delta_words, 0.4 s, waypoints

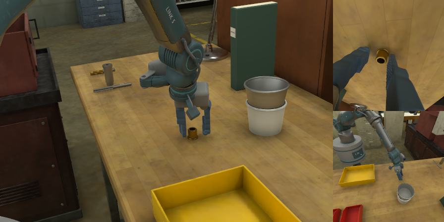R 18 466 881, 1 94 34, -100 0 5, 42. Camera 491, -3 42 91, 100 7 0

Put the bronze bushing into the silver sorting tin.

R right 0 tipaway 0 close 40
